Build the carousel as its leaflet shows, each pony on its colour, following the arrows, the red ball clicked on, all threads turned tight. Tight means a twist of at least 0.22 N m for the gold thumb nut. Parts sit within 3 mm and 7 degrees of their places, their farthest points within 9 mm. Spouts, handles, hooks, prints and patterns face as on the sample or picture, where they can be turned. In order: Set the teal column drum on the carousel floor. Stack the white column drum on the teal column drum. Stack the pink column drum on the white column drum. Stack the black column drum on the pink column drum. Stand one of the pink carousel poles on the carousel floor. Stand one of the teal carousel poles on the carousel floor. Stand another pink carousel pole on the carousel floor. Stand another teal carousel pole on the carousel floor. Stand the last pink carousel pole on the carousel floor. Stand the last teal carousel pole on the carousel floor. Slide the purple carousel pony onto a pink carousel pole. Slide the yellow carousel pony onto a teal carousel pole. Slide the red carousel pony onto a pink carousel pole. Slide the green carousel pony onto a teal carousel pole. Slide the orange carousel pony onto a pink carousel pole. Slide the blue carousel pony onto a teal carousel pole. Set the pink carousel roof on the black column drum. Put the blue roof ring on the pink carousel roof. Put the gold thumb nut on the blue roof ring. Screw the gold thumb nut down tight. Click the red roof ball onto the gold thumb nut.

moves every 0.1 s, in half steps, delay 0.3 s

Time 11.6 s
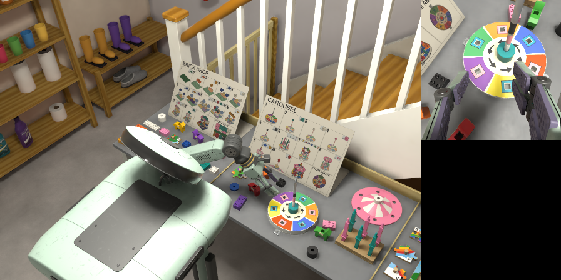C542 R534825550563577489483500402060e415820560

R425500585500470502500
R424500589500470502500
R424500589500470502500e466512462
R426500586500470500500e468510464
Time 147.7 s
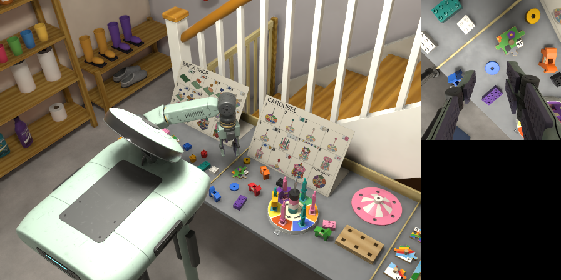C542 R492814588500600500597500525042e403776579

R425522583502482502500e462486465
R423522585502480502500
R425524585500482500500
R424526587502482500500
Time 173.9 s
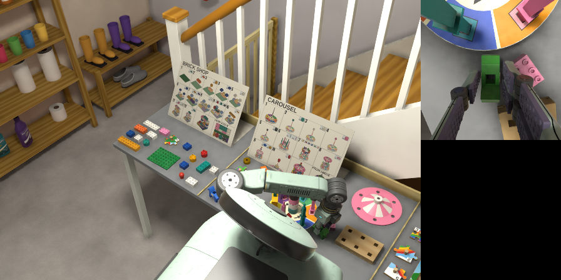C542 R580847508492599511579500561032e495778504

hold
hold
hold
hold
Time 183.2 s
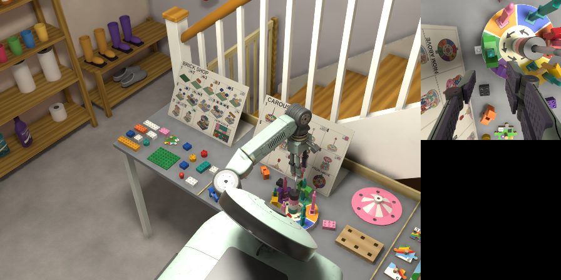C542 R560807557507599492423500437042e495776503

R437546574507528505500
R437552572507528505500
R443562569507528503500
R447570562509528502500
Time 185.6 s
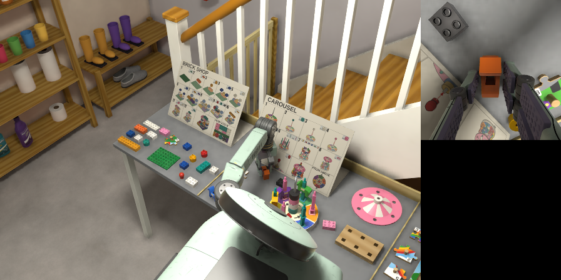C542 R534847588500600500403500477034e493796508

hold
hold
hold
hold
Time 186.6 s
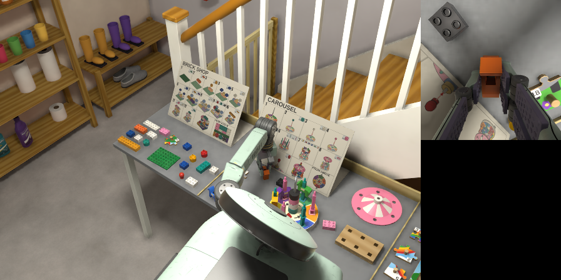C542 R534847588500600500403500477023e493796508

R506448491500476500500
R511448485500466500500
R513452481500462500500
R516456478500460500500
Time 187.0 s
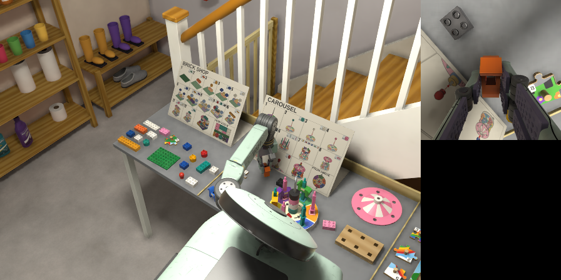C542 R534839587500600500405500469023e493792507

R516458476500460500500
R517462474498460500500
R517464474498460500500
R521464473500460498500
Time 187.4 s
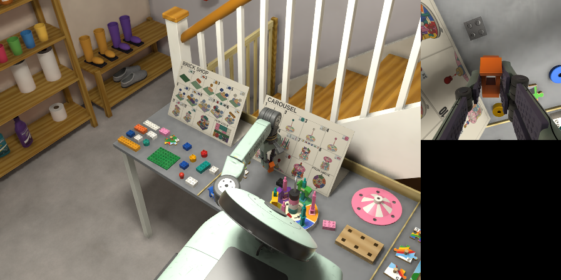C542 R538830582500600501418500443023e493787506

R521466471500460500500
R520464469500458500500
R522466469498460500500
R522468469500460498500
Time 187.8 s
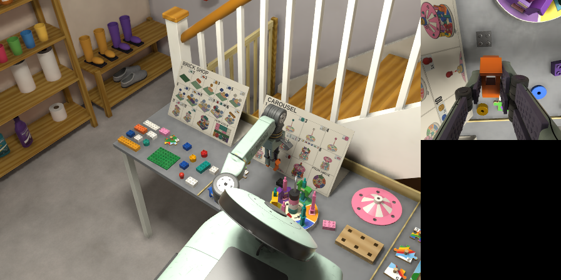C542 R542822577500600501437500422023e492782504

R524468469500460498500
R522470469500458500500
R524470469498460500500
R524470467498460500500
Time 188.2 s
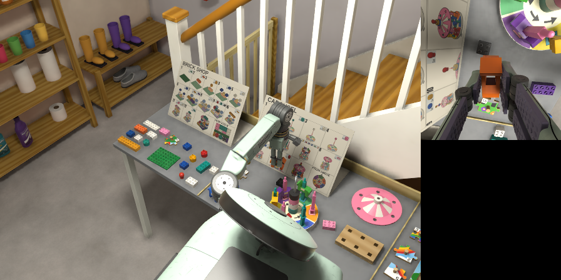C542 R546815570500600501462501407023e491778502

R526470466500460500500
R524470467500458500500
R526472466500458498500
R524472469500460498500
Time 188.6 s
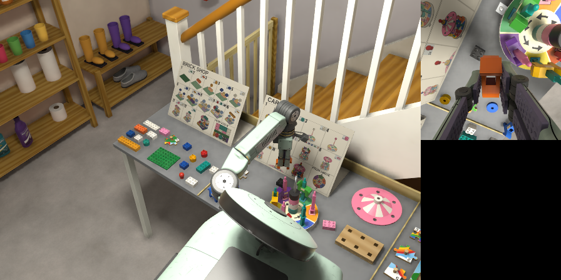C542 R552808562500600500495500400023e491773501

R524470467500460500500
R524470467498460500500
R524472467498460500500
R524472469500460500500
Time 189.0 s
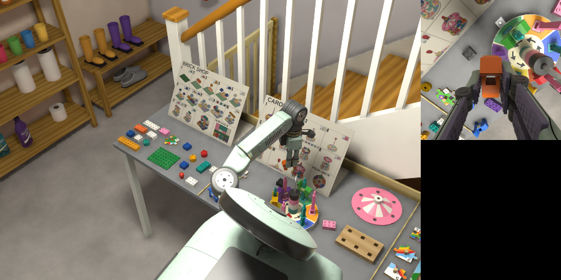C542 R556803556500600500520500402023e492768499

R524474467500460500500
R525474464500460498500
R525476464500460498500e507484493
R525478464500460500500e508496500
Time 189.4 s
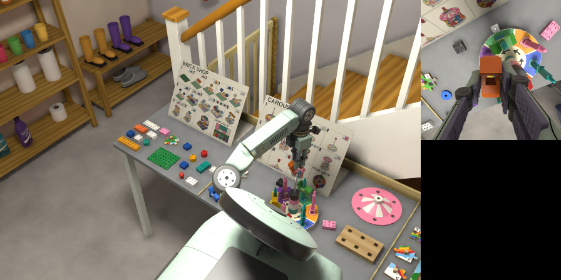C542 R561797549500600500548500412023e493762496

R527482464500460500500e508492498
R529486461498460500500e508490498
R529492461498460500500e507502505
R529504461500458500500e505504505
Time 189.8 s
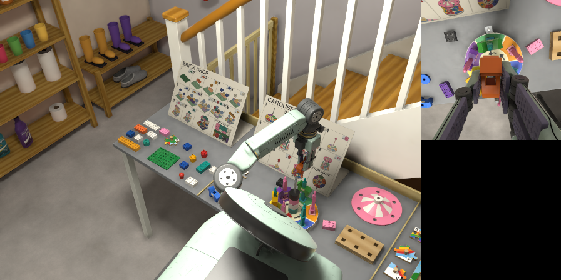C542 R567793542500600501571500430023e495760495

R525516464500458500500e500502500
R520528469500460500500e495514507
R516538476500460498500e495524513
R511548485498462498500
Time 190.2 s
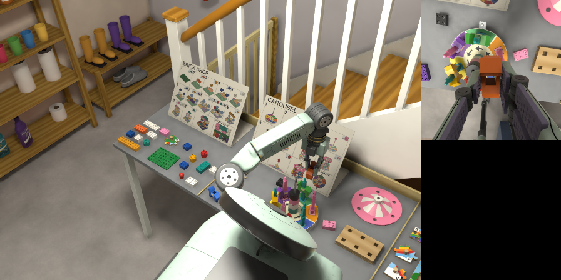C542 R573793534500600500588500453023e496760495

R506550491498468500500
R505546493500478500500
R502538498500488500500
R500520500
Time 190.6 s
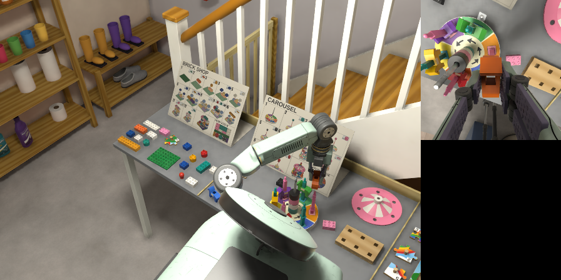C542 R575802530500600500598500478023e494763497

hold
hold
R500500500
R500502500
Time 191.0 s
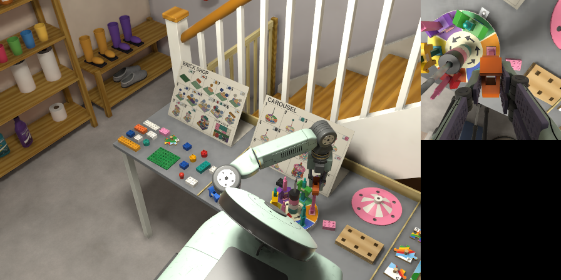C542 R575807530500600500599500483023e493765497

R500510500
R500516500
R500522500
R500526500
R500528502
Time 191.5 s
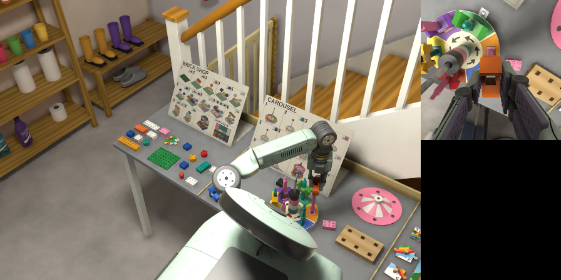C542 R576809530500600500599500483023e493765498

R500530502
R500530500
R500530498502500498500
R500538500
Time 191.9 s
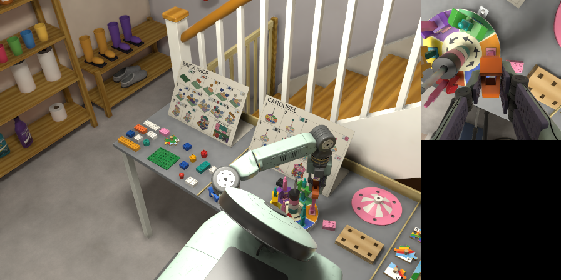C542 R576814530500600500599500483023e492768499

R498550500
R500562500
R500568500
R500564500
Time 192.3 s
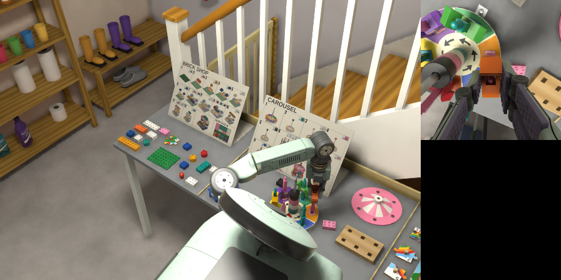C542 R576822530501600500599499483023e490771499

R500554500
R500536500
R500520500
R500510500
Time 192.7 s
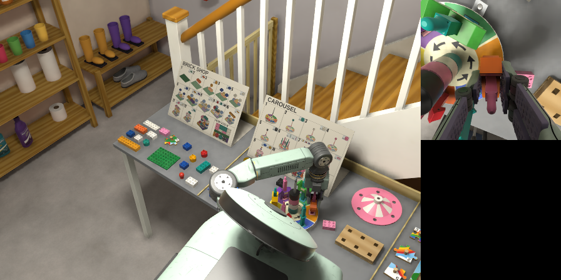C542 R576835530501600500599499483023e489777501

hold
hold
R500502500500500500512
hold
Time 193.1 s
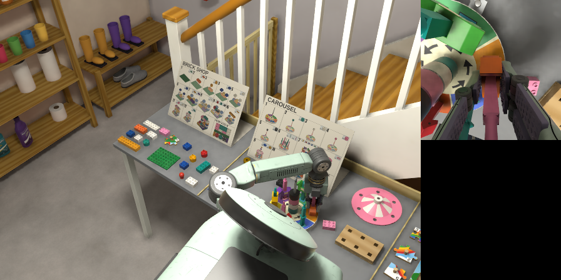C542 R576839530501600500599499483023e489778502

hold
hold
hold
hold
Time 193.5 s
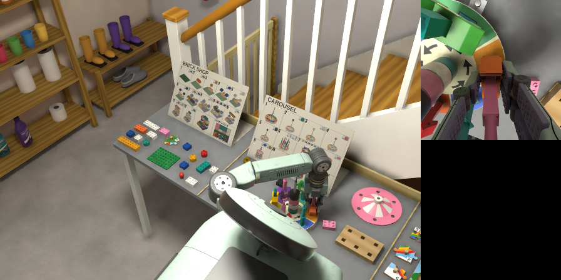C542 R576839530501600500599499483035e489778502

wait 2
R500486500
R500468500
R500440500
R500418500500498500506
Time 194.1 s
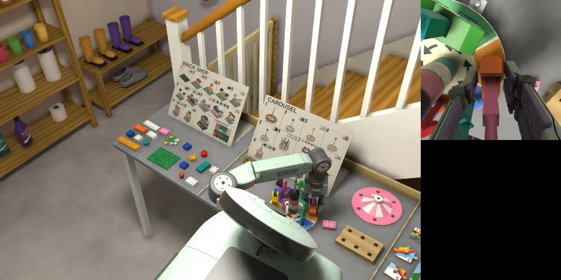C542 R576838530501600500599499483036e489778501

R500400500500494502500
R500390500498488500500e516456487
R498386500498482500500e516460487
R490392502500482500500e513478495
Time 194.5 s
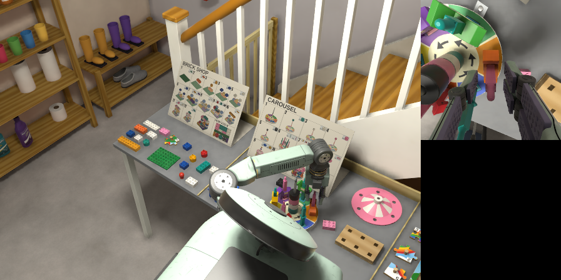C542 R575823530501600501599499485039e491770499

R481398506500482500500e509480494
R469412510500482500500e502476487
R454432513500484502500
R440448516500484502500
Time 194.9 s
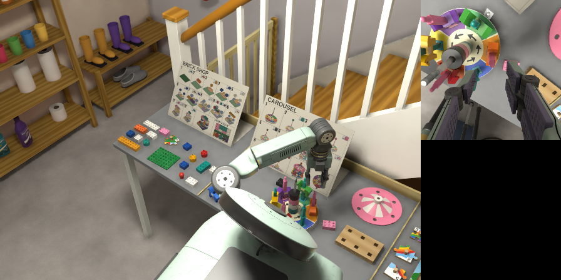C542 R574799530501600500600499497042e493764497

R425474521498484500500
R411496526498484500500
R406518529500484500500
R402532530500482502500
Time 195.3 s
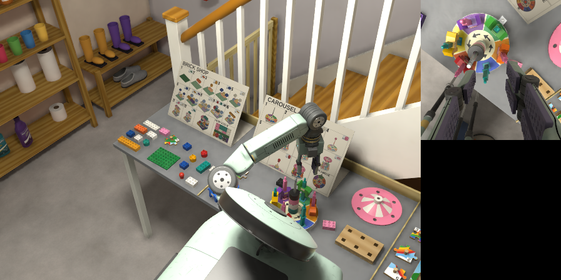C542 R562788534501600500600499509042e488760492

R400542528500480502500
R402546528500480502500
R404546528500480500500
R404546530500482500500
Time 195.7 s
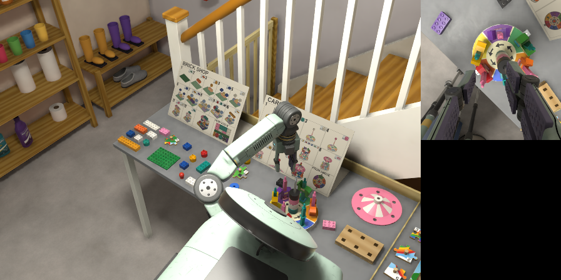C542 R541794540500600500598499522042e476765486

R402546530500482500500e461516469
R402546528500480502500e463516469
R400546528500480502500
R402548528500480500500
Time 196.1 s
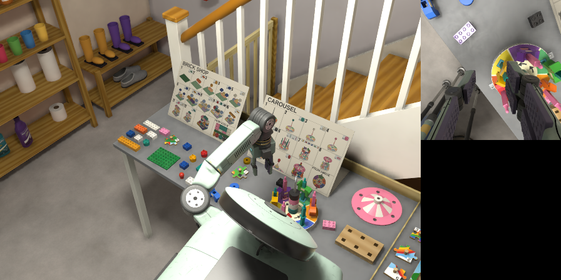C542 R521804546501600500594499535042e466770480

R404550528500480500500
R406554527500482502500
R409560527500482502500
R415564525500482502500
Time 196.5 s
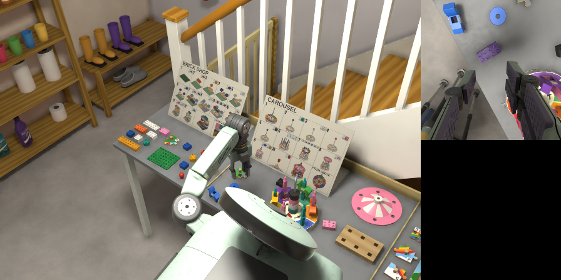C542 R501814552501600500588499548042e459776475

R427572521502484502500
R442574518502488502500
R467560511500492500500
R485540505
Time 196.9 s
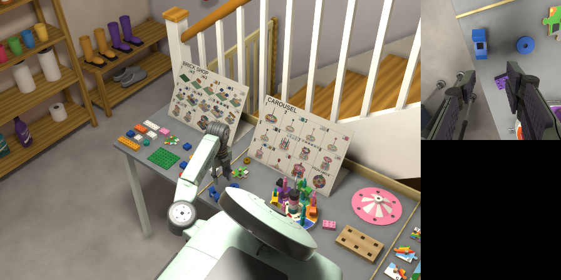C542 R483827557500600500581500559042e455783473

R498518500
hold
hold
hold
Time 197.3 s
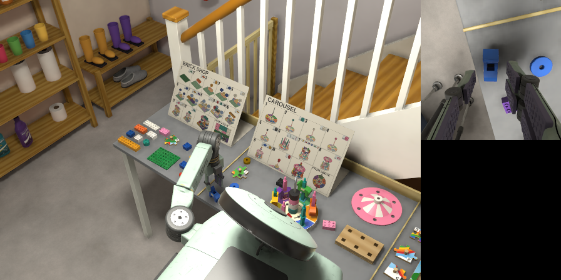C542 R478836559500600499579500562042e453787473

R498510500
R498522500502502500500
R498540500
R500548500500500502492
R500544500500500502500
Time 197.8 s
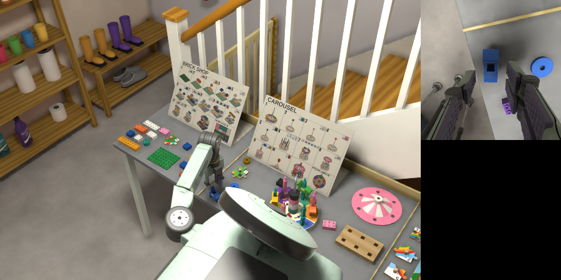C542 R478838559500600500579500561042e453788472

R502528502
hold
R500504500
hold
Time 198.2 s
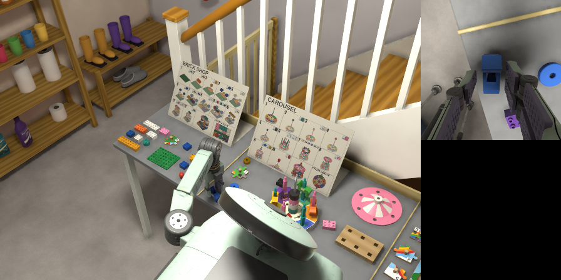C542 R478846559499600501579500561034e452792472

R500500500500500500482
hold
hold
hold
hold
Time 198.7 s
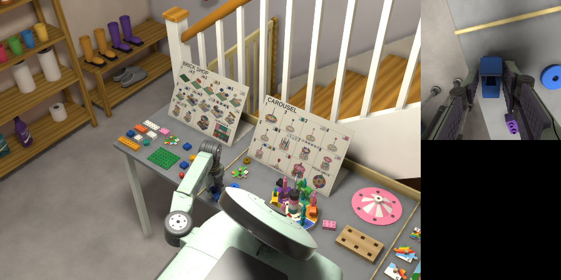C542 R478847559499600501579500561031e452792472

hold
hold
hold
hold
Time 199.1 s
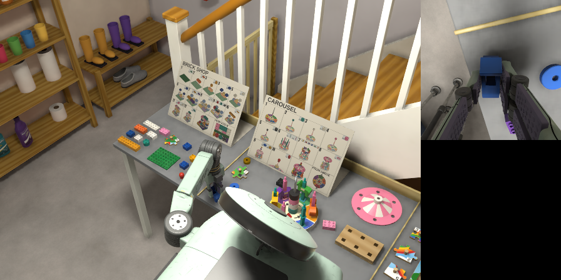C542 R478847559499600501579500561024e452792472

hold
R500486500
R502470500500502500500
R511448494500510500500
R522436487500520500500
R533430483500530500500
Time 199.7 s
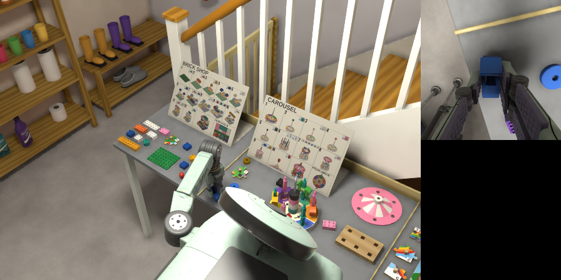C542 R478844559499600501580500561023e452791472

R543436479498536500500
R550444476498538500500
R558448472500538500500
R561452469500538500500
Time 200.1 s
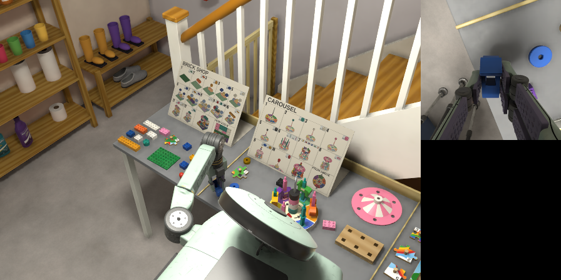C542 R483833556499600501588500547023e453784471

R563456469498540498500
R565460468498540498500e510492510
R563464469498538498500
R565464466500538500500
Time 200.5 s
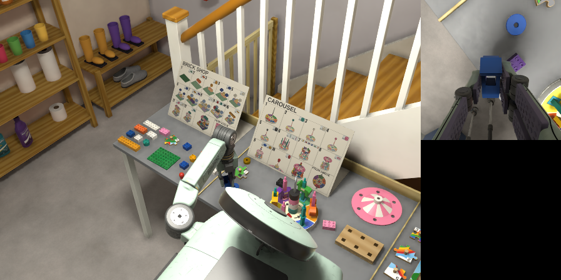C542 R497821549499600501599500517023e455780471

R565464468500538500500
R565466466500538500500
R565466466498538498500
R567464468498540498500
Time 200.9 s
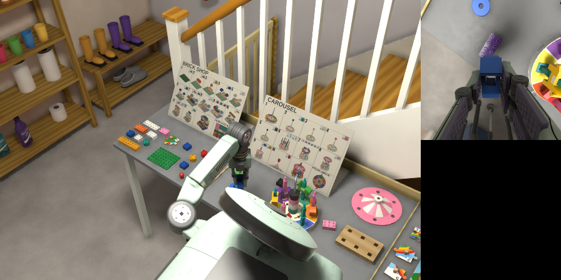C542 R509814543499600501600501493023e457777473

R565466468500538500500
R567466466500540500500
R567466466500540500500
R567466468498538498500
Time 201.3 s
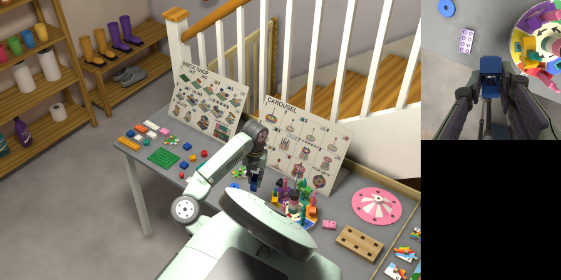C542 R524806535500600501592500462023e461774477

R567466468498538500500
R567468466500538500500
R569472466500540500500
R571480465500540498500
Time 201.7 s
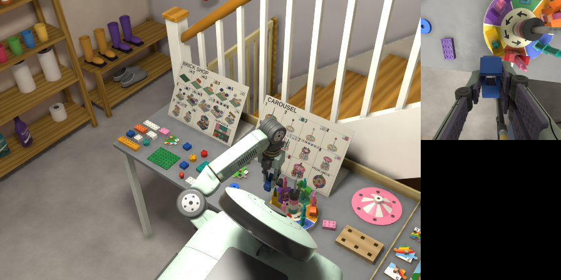C542 R536800529500600500580500440023e468771482

R571490465500538498500
R569506466500538498500
R563524469500536500500
R545546479500530500500
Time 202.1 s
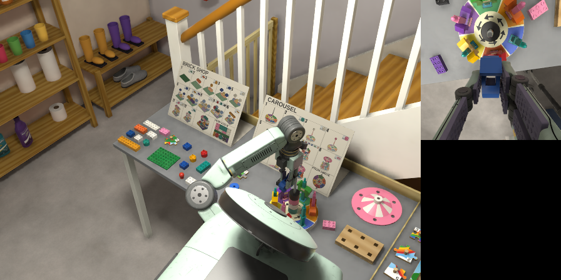C542 R551794522500600501560500420023e476768488

R532558485500526500500
R516552491500516498500
R505538497
R500520500500502498500
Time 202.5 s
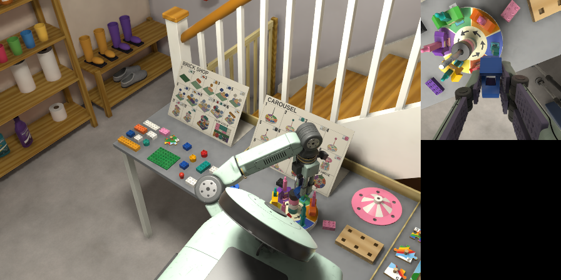C542 R562801516500600501539501408023e481772494

hold
hold
R500498500
hold
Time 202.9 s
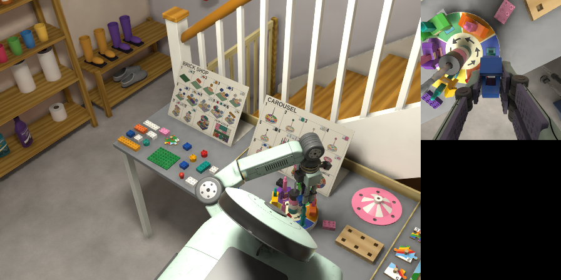C542 R564808516501600501534500406023e480775495

hold
R500508500498498502500
R498516500
R500524500
R500526500e493496493
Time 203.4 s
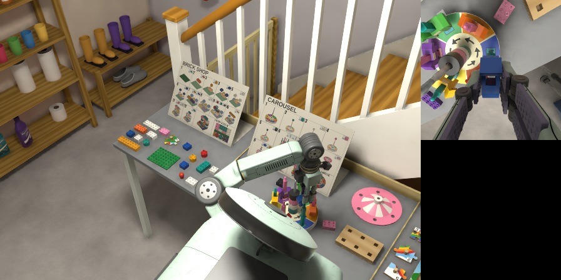C542 R564808516501600500534500406023e480775495

R500528500e489484486
R498528500e492490489
R500530500e493504497
R500532500
